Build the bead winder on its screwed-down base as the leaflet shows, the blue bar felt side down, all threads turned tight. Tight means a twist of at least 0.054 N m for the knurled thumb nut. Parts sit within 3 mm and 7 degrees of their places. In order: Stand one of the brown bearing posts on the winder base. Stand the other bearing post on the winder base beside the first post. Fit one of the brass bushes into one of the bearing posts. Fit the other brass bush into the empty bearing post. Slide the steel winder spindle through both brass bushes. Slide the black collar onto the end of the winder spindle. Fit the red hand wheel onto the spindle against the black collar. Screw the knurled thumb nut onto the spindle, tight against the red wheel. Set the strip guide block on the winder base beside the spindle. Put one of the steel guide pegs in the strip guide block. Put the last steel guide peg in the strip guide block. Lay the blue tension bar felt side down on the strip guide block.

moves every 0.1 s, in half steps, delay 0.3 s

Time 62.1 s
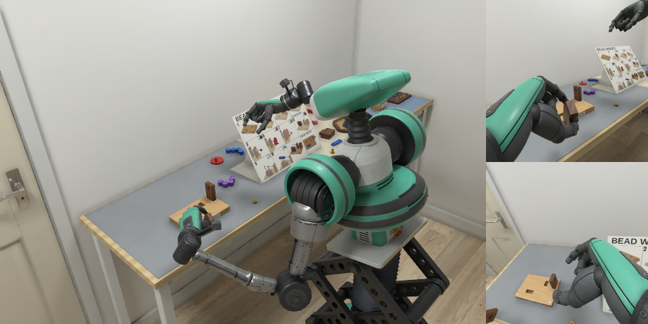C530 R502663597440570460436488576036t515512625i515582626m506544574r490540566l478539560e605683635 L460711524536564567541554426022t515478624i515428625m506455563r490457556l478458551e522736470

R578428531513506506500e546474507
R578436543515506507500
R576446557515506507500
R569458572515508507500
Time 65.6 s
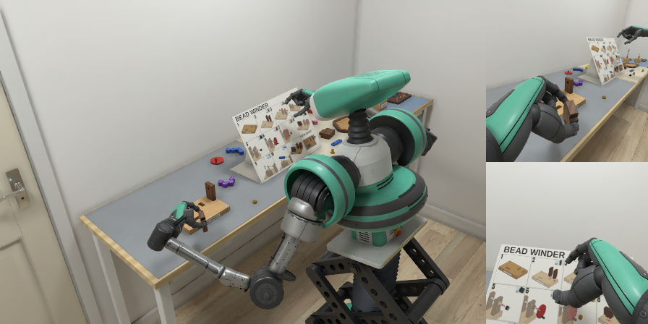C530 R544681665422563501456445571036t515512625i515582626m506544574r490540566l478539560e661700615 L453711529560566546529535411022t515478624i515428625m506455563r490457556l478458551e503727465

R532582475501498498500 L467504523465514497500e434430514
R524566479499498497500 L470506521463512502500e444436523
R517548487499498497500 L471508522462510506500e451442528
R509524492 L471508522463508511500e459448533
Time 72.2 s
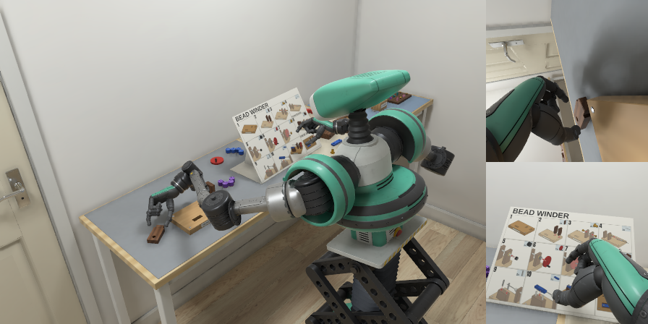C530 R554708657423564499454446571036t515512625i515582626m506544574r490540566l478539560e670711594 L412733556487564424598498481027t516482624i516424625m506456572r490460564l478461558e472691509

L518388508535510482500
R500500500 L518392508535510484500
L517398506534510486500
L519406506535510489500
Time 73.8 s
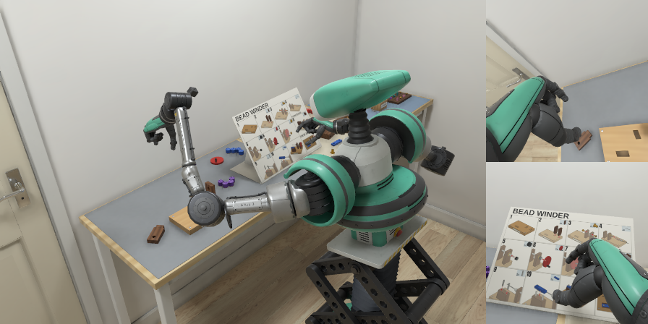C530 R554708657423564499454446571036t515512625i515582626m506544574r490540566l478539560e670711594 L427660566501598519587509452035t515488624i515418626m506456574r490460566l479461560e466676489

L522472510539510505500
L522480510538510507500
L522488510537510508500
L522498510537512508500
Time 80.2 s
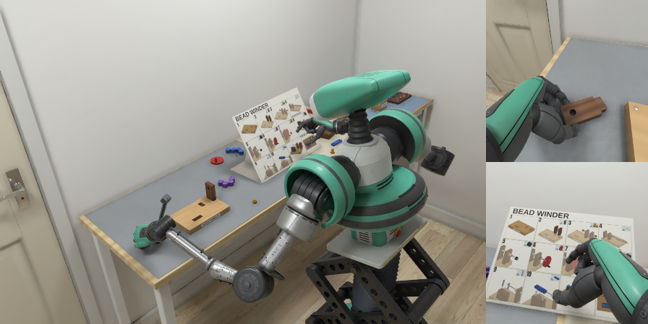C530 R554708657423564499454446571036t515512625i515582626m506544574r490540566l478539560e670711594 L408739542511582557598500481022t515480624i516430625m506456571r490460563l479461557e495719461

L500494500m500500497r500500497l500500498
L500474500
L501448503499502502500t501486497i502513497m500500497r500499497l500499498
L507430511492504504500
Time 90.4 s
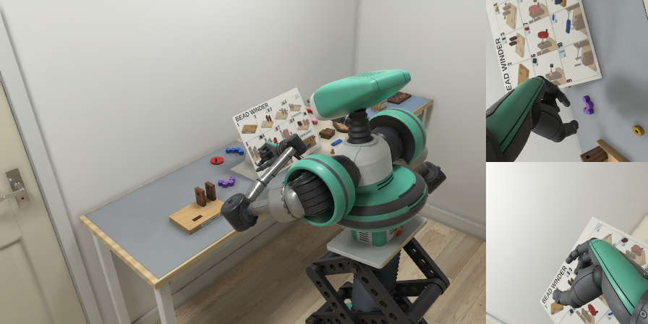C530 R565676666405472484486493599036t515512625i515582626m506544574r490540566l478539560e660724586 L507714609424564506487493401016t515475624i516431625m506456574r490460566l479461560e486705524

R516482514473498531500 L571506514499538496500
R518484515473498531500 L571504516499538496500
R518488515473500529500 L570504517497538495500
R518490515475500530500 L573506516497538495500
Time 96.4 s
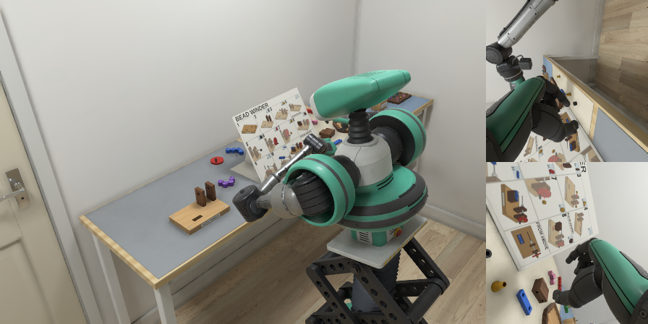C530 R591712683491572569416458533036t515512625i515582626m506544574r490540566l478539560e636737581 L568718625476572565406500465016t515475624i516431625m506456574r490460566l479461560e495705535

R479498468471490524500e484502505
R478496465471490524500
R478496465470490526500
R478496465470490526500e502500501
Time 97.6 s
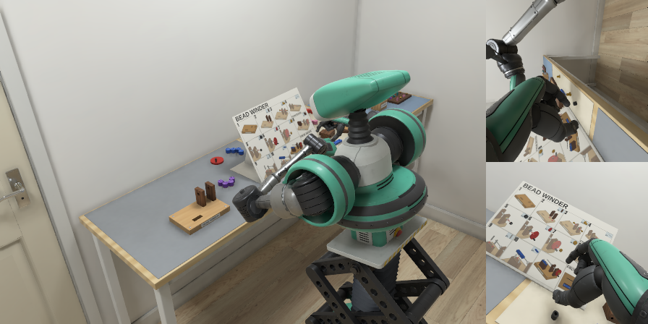C530 R576711661440580509434445551036t515512625i515582626m506544574r490540566l478539560e633738581 L568718625476572565406500465016t515475624i516431625m506456574r490460566l479461560e495705535

R483500475477494518500e503502486
R487500481485494512500e504500489
R493498489491496508500e506500496
hold
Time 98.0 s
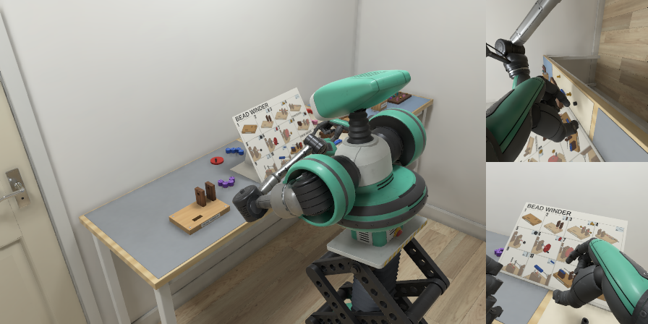C530 R571711653428568489440446559036t515512625i515582626m506544574r490540566l478539560e635738577 L568719625476572565406500465016t515475624i516431625m506456574r490460566l479461560e495705535

hold
hold
hold
R500500500 B502493500
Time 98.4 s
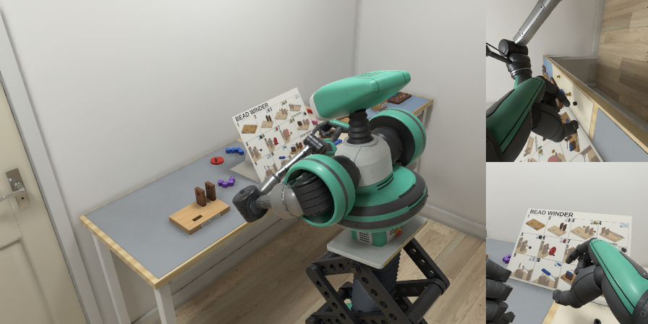C530 R569711651425564484441446561036t515512625i515582626m506544574r490540566l478539560e636738576 L568719625476572565406500465016t515475624i516431625m506456574r490460566l479461560e495705535

B506481500
B510466500
B513454500
B516445499
B517440499
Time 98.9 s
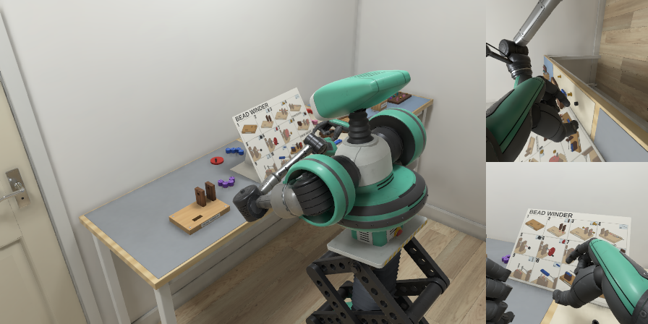C530 R570710653425565485441446560036t515512625i515582626m506544574r490540566l478539560e637738579 L569718626476571566406500465016t515475624i516431625m506456574r490460566l479461560e497705537

B518439499
B517441500
B515447500
B512457500
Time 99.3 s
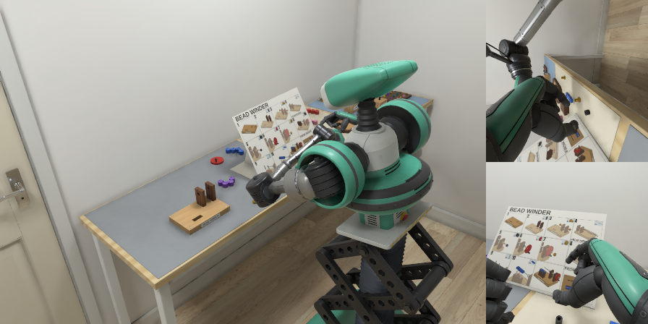C530 R582711673425564484441446561036t515512625i515582626m506544574r490540566l478539560e649738598 L581718647476572565406500466016t515475624i516431625m506456574r490460566l479461560e508705557

B509469500
B505483500
hold
hold
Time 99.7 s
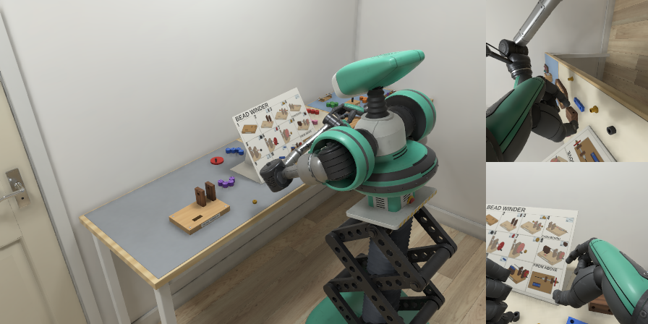C530 R595711694425564484441446561036t515512625i515582626m506544574r490540566l478539560e660738618 L593719667476572565406499466016t515475624i516431625m506456574r490460566l479461560e520705577

hold
hold
hold
hold
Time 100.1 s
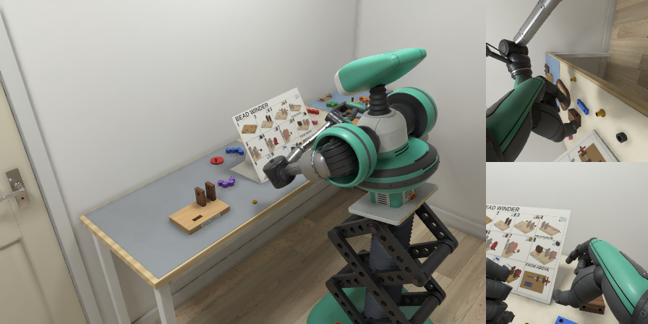C530 R596711697425564484441446560036t515512625i515582626m506544574r490540566l478539560e663738622 L595718670476572565406500465016t515475624i516431625m506456574r490460566l479461560e522705581

hold
hold
hold
hold
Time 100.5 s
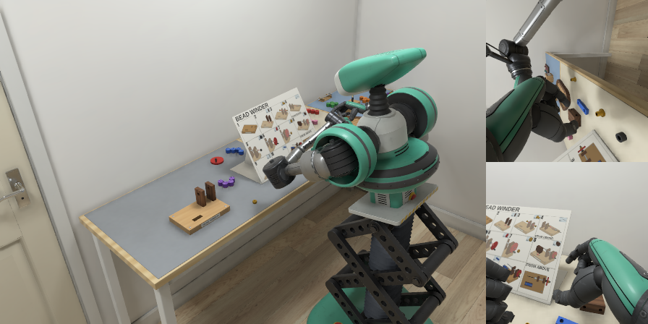C530 R597711697425564484441446561036t515512625i515582626m506544574r490540566l478539560e663738621 L595719671476572565406500466016t515475624i516431625m506456574r490460566l479461560e522705580

L500512500
L500522500
L500528500
L500524500
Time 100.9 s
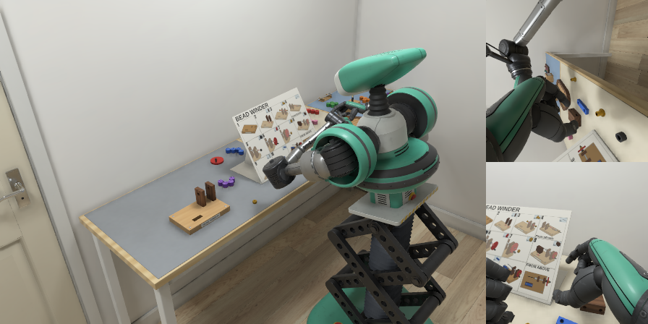C530 R596711697425564484441446561036t515512625i515582626m506544574r490540566l478539560e663738621 L595719671476572565406500466016t515475624i516431625m506456574r490460566l479461560e522705580

L500516500
hold
hold
hold
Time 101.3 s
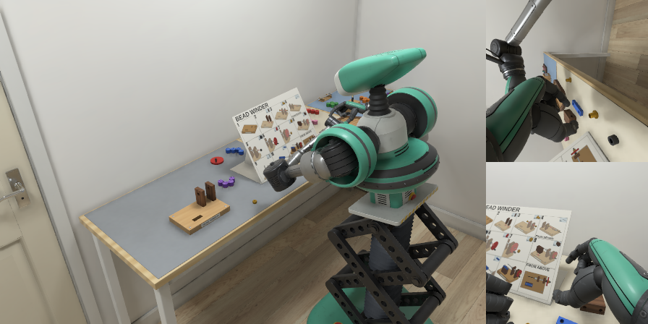C530 R596711697425564484441446561036t515512625i515582626m506544574r490540566l478539560e663738621 L595724671476572565406500465016t515475624i516431625m506456574r490460566l479461560e522707579

L493522515
L488546530501500498500
L483560537
L487558533501502498500
L489546526
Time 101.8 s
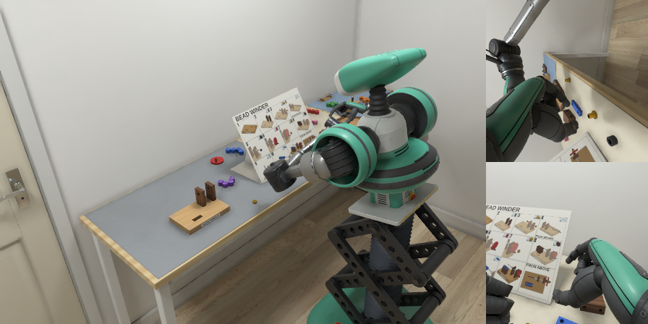C530 R596711697425564484441446560036t515512625i515582626m506544574r490540566l478539560e663738621 L595725672476572565406500465016t515475624i516431625m506456574r490460566l479461560e523707579

L492530516501500498500
L497514508
hold
hold
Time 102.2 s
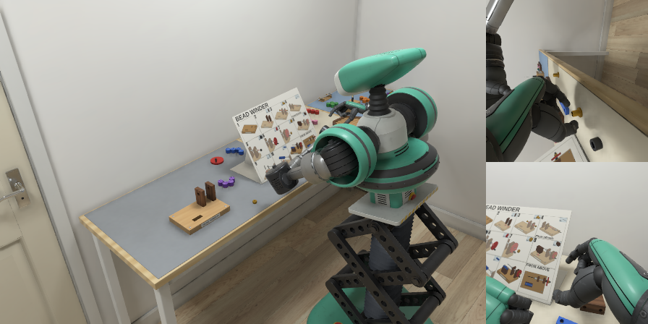C530 R596711697425564484441446561036t515512625i515582626m506544574r490540566l478539560e663738621 L592737679477572566406501466016t515475624i516431625m506456574r490460566l479461560e525710578

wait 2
L498500499t500498500
Lt500496500i500503500
hold
L501498498t500496500
Lt500496500i500503500
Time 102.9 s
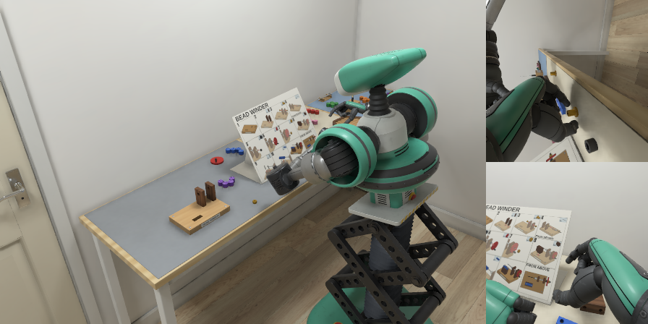C530 R596711697425564484441446560036t515512625i515582626m506544574r490540566l478539560e663738621 L591739680477572566406502466016t515475624i516431625m506456574r490460566l479461560e525710578

hold
Lt500497500i500503500
Lt500497500i500503500
Lt500497500
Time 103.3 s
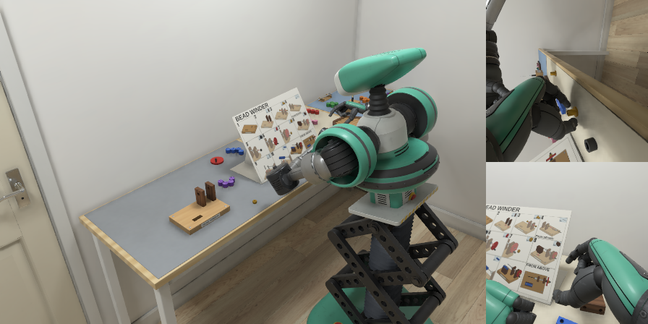C530 R596711697425564484441446560036t515512625i515582626m506544574r490540566l478539560e663738621 L591739680477572566406502466010t516470624i516434625m506457574r490460566l479461560e525710578

Lt500497500i500503500
Lt499496500i500503500
Li500503500
Lt499496500i500504500
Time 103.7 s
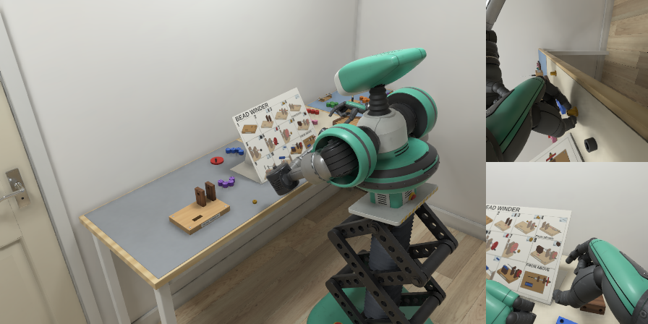C530 R596711697425564484441446561036t515512625i515582626m506544574r490540566l478539560e663738621 L591739680477572566406502466004t516466624i516438625m506456574r490460566l479461560e525710578

Lt500498499i500502499r500500499
Lt501497499i500503499m500500498r500500497l501499498
Lt501495499i501505499m500500497l501500497
Lm500500497r500500497
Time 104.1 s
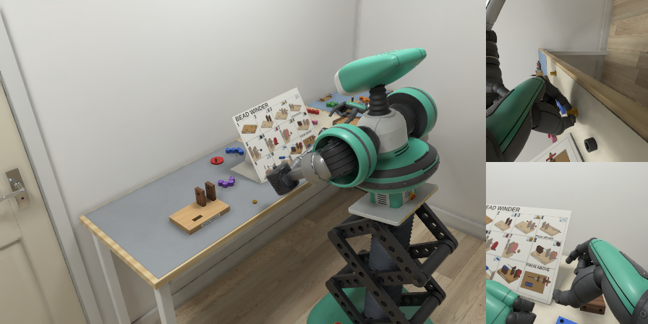C530 R596711697425564484441446560036t515512625i515582626m506544574r490540566l478539560e663738621 L591739680477572566406502466001t515464625i516440626m506456574r490460566l479461560e525710578

Lt501495499m500500497r500500497l500500498
Lm500500497
R504500501498500499500t500503500i500498500 L500496500
R523508508493504496500t500508500i500492500 L500476500r499499499l500499499
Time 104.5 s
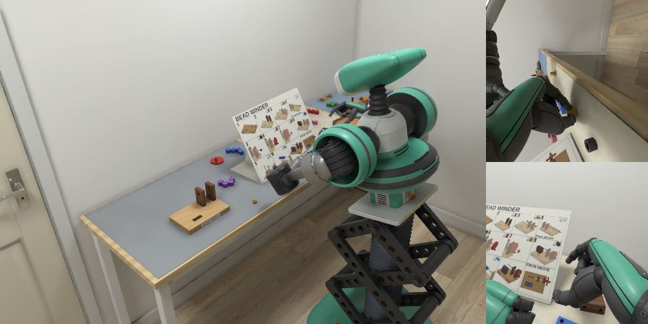C530 R596711697425564484441446560036t515512625i515582626m506544574r490540566l478539560e663738621 L591739680477572566406502466000t515464625i516441626m507456571r491460563l479461557e525710578

R545518515486506491500t500512500i500488500 L498448499
R564528522479510489500t500507500i500492500 L489422494501496496500
R576532525475512485500t500505499i500495499m500500499r500500499l500500499 L475410487501490490500
R582534527472512484500t500500499i500497500m499500500r499500500l501500500 L453414478504484482500
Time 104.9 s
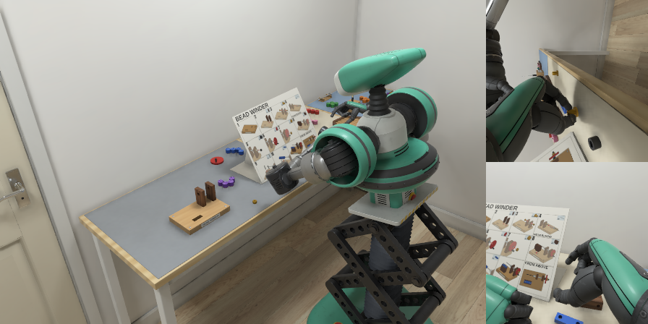C530 R599712698426565484441450563029t515516625i515577626m506544574r490540566l478539560e663738622 L591736680477572566406502466000t515463625i516440626m507456569r490459561l479460556e525710578

R583534530472512482500i500497500 L435422468506478475500
R581534529472512482500t500504500i500493499m500500499r500500499l500500499 L424430462508476471500
R582534527474512483500t500500501i500499500m501500500r501500500l500499500 L424432462506476470500
R580534527473512485500i500499499l500500501 L424436462505476472500
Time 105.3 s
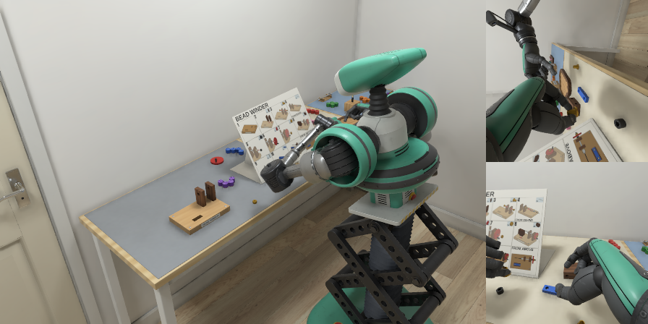C530 R615719703431569477443468576020t515522624i515570626m506544574r490540566l479539559e671735623 L584719676479572566410511459000t515463625i516440626m507456569r490459561l479460555e520706577

R575532527475510485500t500501500i500502500m500500501r500500501l500500501 L425440464505474472500
R560524522481508487500t500502500i500501500 L425446464507474473500
R542518514487506489500 L424450464507474473500
R521510507 L424456462508474471500
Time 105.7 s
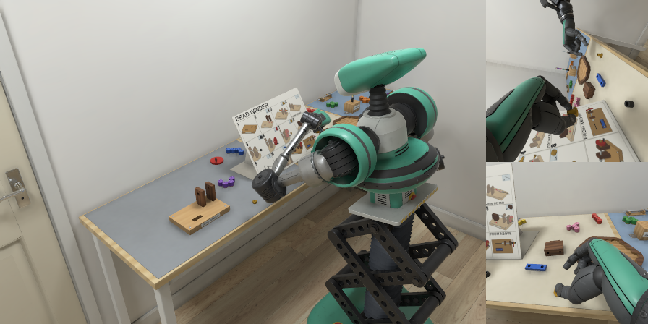C530 R632726709437571469447490584018t515523625i515567625m507543574r491540566l479539560e679731627 L569705668482574565422530445000t515463625i516440626m507456569r490459561l479460555e512708564

R508502503 L424462462506476470500
L424468462505476472500
R500498500500500500500 L424472462507476473500
L426478463507474473500
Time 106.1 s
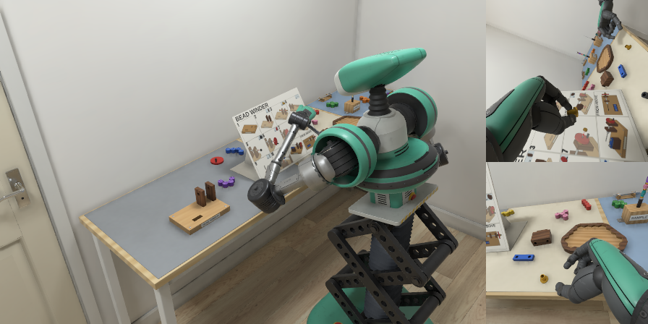C530 R640730711440572465450500586016t515525624i515568625m506544574r490540566l478539560e683727630 L553695660486574566442548434000t515463625i516440626m507456569r490459561l479460555e508710551

L426482463507474473500
L424484462507474473500
L424488462507476473500
L424494462505476472500
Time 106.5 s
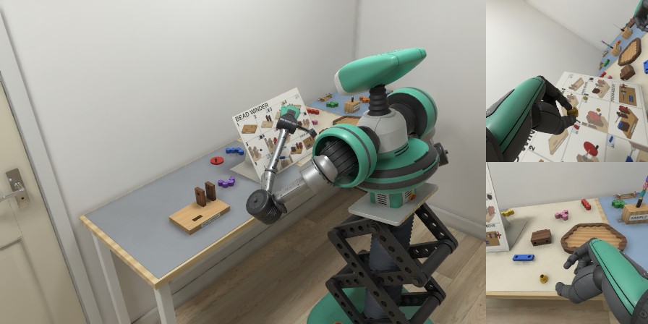C530 R640729711440572465450500586016t515525624i515568625m506544574r490540566l478539560e683727630 L538690652489573567464560429000t515463625i516440626m507456569r490459561l479460555e506711537

L424498462505474472500
L424500462507474473500
L426504463507474473500
L426510463507476473500
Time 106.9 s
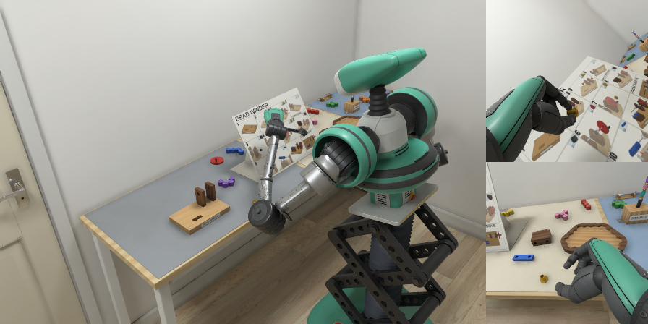C530 R640729711440572465450500586016t515525624i515568625m506544574r490540566l478539560e683727630 L522688644492572569490568427000t515463625i516440626m507456569r490459561l479460555e507711524

L424516462505476472500
L424522462506474470500
L424526462507474473500
L426532463507474473500
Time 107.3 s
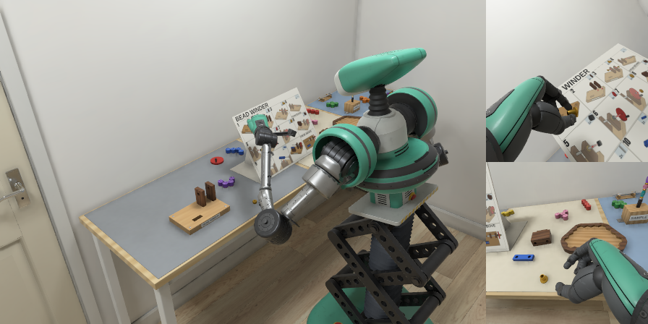C530 R640729711440572465450500586016t515525624i515568625m506544574r490540566l478539560e683727630 L507689637494570571516571432000t515463625i516440626m507456569r490459561l479460555e512712513

L426538463505476472500
L427542461505476472500e541528486
L427546461505474472500e540530493
L428548463507474473500
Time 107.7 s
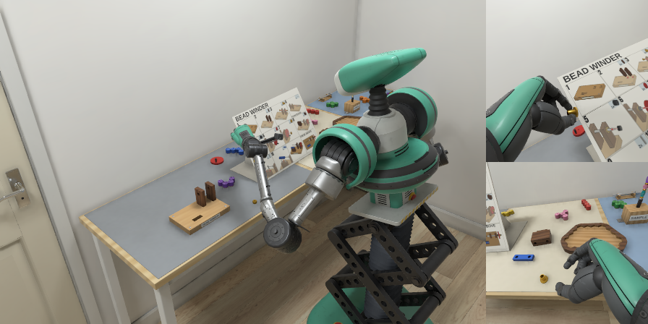C530 R640729711440572465450500586016t515525624i515568625m506544574r490540566l478539560e683727630 L491694629495568573542568440000t515463625i516440626m507456569r490459561l479460555e518715505

L431546466506476475500
L446536473504482480500
L462526481503488486500
L480512489501492492500
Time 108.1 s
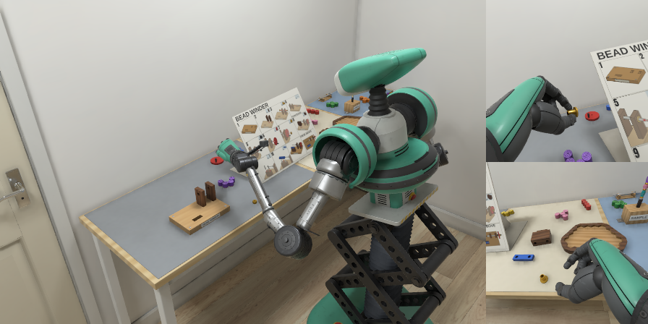C530 R640729711440572465450500586016t515525624i515568625m506544574r490540566l478539560e683727630 L476704621495565576565560453000t515463625i516440626m507456569r490459561l479460555e526721502

hold
hold
hold
hold
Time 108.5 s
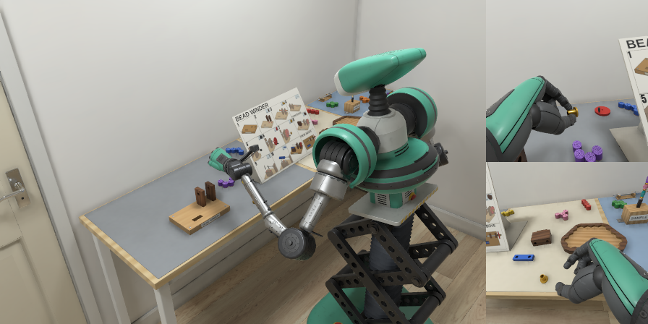C530 R640729711440572465450500586016t515525624i515568625m506544574r490540566l478539560e683727630 L469708617495564576574554459000t515463625i516440626m507456569r490459561l479460555e529723503

R475514487
R451530475499500502500
R441542470
R444542471499500502500
R459536478
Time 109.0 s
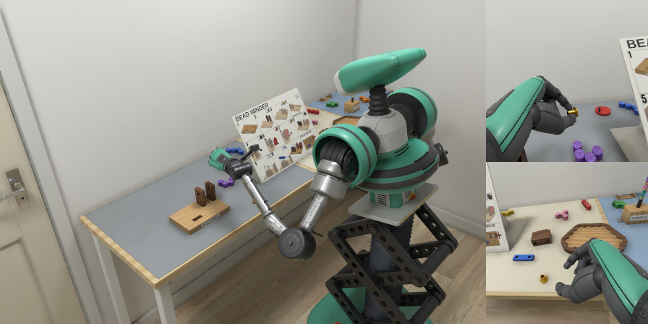C530 R638730710440572465450500586016t515525624i515568625m506544574r490540566l478539560e683728629 L469708617495564576574554459000t515463625i516440626m507456569r490459561l479460555e529723503

R477528486
R491516495
hold
hold
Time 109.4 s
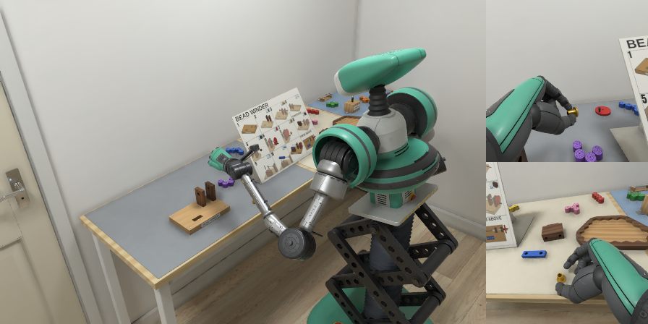C530 R627739705439571464450500586016t515525624i515568625m506544574r490540566l478539560e678732622 L469708617495564576574554459000t515463625i516440626m507456569r490459561l479460555e529723503

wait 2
R500498500
R498498499t500503500i500498500
Rt500505500i500496500
Rt500505500i500496500
Rt500505500i500496500
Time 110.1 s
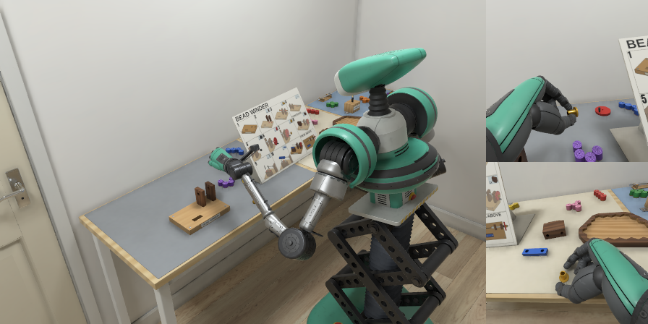C530 R626741704439571465450500586016t515525624i515568625m506544574r490540566l478539560e678733621 L469708617495564576574554459000t515463625i516440626m507456569r490459561l479460555e529723503

Rt500504500i500496500
Rt500505500i500496500
Rt499505500i500495500
Rt499505500i500495500
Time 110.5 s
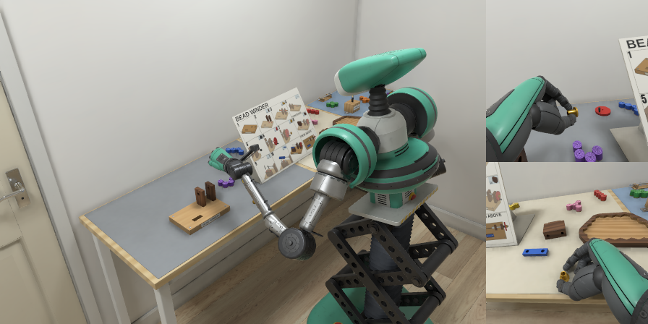C530 R626741704439571465450500586008t515531625i516564625m506544574r490540566l478539560e678733621 L469708617495564576574554459000t515463625i516440626m507456569r490459561l479460555e529723503

Rt500505500i501495500
Rt501503499i501497499l501500499
Rt501504498i501496498m500500497r500500498l501500498
Rr500500497l501500497
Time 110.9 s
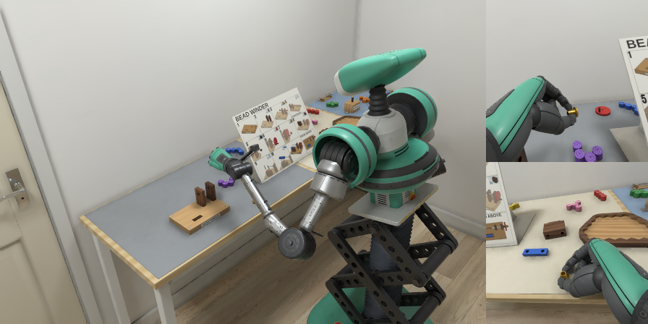C530 R626740704439571465450500586002t515535625i516560626m506544574r490540566l478539560e678733621 L469708617495564576574554459000t515463625i516440626m507456569r490459561l479460555e529723503

Rt500506499i500494499m500500497
Rt500506499m500500497r500500497l500500498
hold
R500496500 L502500494500502500500
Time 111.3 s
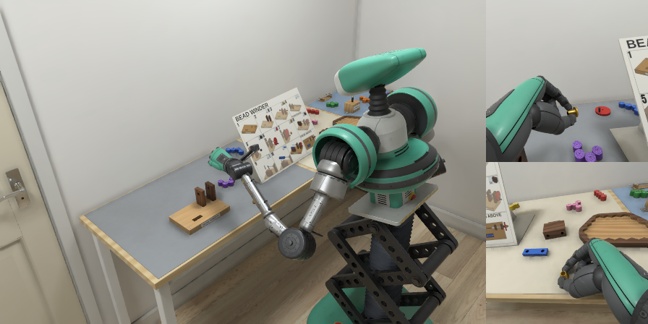C530 R626741704439571465450500586001t515536624i516559625m506544572r490540564l479539558e678733621 L469708617495564576574554459000t515463625i516440626m507456569r490459561l479460555e529723503

R500476500i501494498m500500499r500501499l500501499 L511502474500508500500
R498454499 L519504449500516500500
R489430496505498504500e497496520 L529506425500522500500e512424401
R477420492510496508500e491500520 L535508415500526500500e534440412
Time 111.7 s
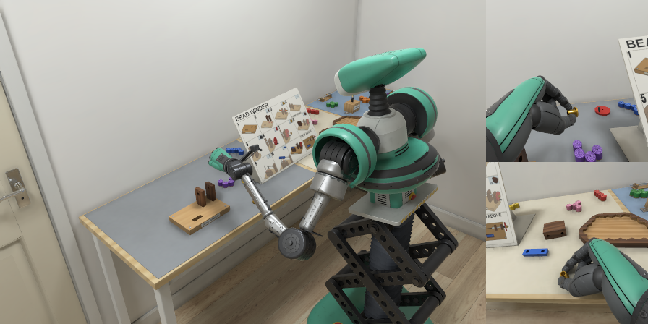C530 R626740704439571464450500586000t515536625i516559626m506544569r490540562l479539556e678733621 L470708617496564576573554458000t515463625i516440626m507456569r490459561l479460555e529723502

R462432487518492510500 L538508413501528498500e560484446
R448454485525490513500 L536506417501528498500e569518477
R441466482528488516500 L531502432502524501500e558524492
R441470482528486518500 L522504453502518501500
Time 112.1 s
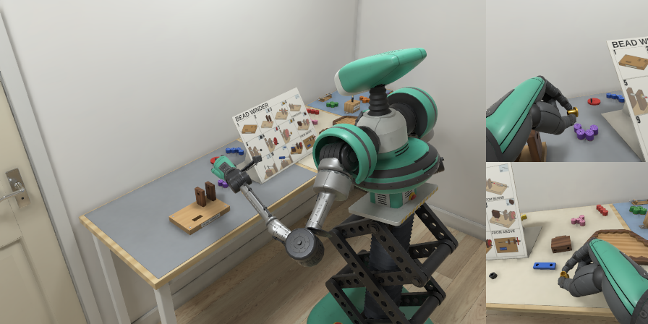C530 R623726703438571467448494585000t515536625i516559626m506544569r490541561l479540555e678732624 L477710602508565576566554447000t515463625i516440626m507456569r490459561l479460555e532711486

R441468482528486518500 L511502474
R441468482530488517500
R442470483528490516500
R444472483527488515500
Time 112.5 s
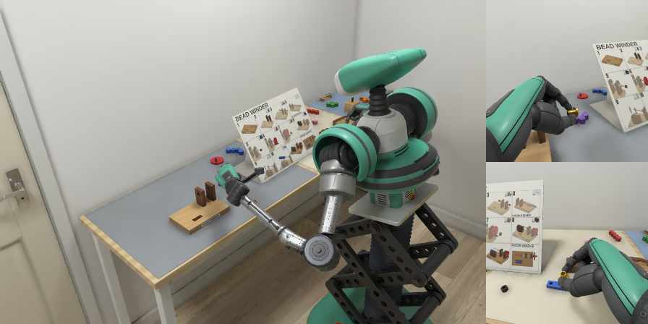C530 R611719700433569475442472577000t515536625i516559626m506544569r490541561l479540555e672735623 L482711589518564575557555439000t515463625i516440626m507456569r490459561l479460555e544715482

R456476487521490513500
R470482490516494510500
R485492495
hold
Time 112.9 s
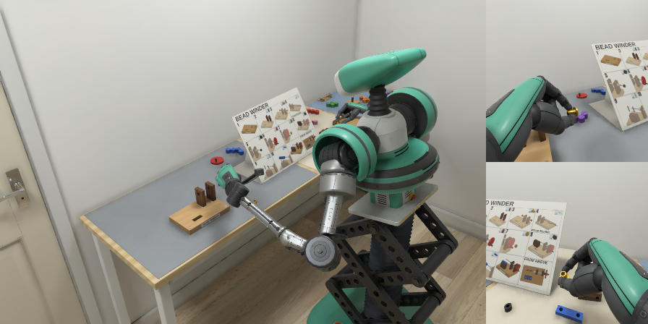C530 R598712697427566482441451564000t515536625i516559626m506544569r490541561l479540555e666737621 L483711589519564574557555439000t515463625i516440626m507456569r490459561l479460555e545715482

R500500500499500502500
Rt502506498m500500499l500500499
hold
hold
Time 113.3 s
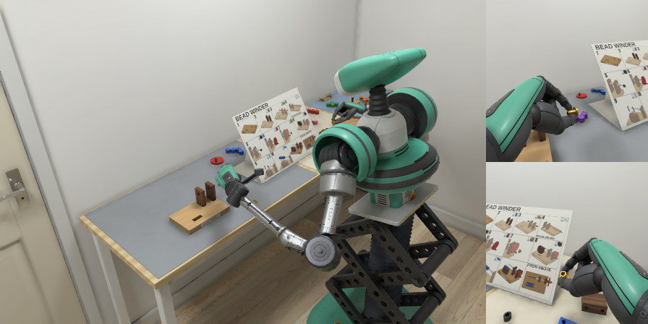C530 R595711696425565485441446561000t515536625i516559626m506544569r490541561l479540555e663738621 L483711589519564574557555439000t515463625i516440626m507456569r490459561l479460555e545715482

hold
R502500501
hold
hold
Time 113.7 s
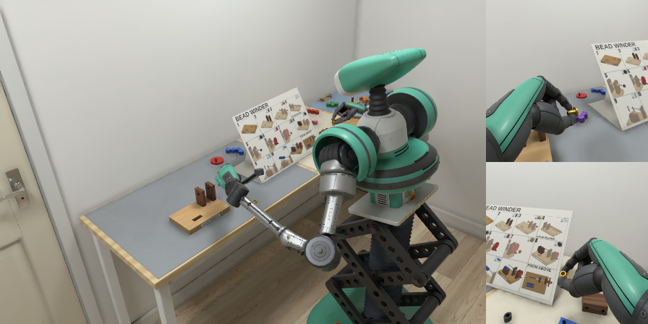C530 R595711696425564484442446561000t516536625i516559626m507544568r490541561l478540555e663738621 L483711589519564574557555439000t515463625i516440626m507456569r490459561l479460555e545715482

hold
B500502500
B500507500
B500515500
B500523500
B500531500
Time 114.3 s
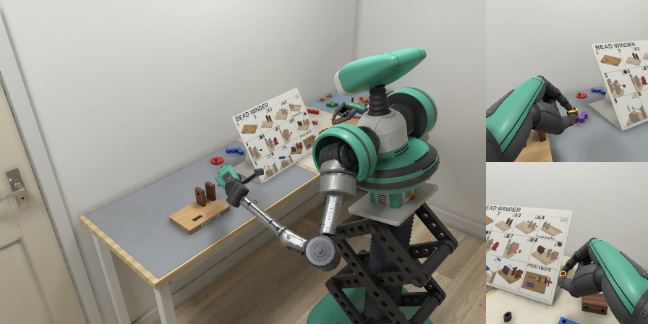C530 R596711696425564484442446561000t516536625i516559626m507544568r490541561l478540555e663738621 L482711589519564574557555439000t515463625i516440626m507456569r490459561l479460555e545715482

R497498497 B500538500
B500544500
B500549500
B500554500
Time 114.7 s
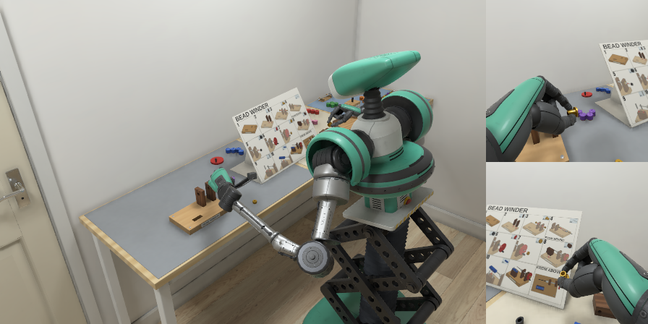C530 R588711689425564484442446561000t516536625i516559626m507544568r490541561l478540555e657738615 L475711582519564574557555439000t515463625i516440626m507456569r490459561l479460555e539715476

B501558500
B501561500
B500562500
L500500500 B500563500
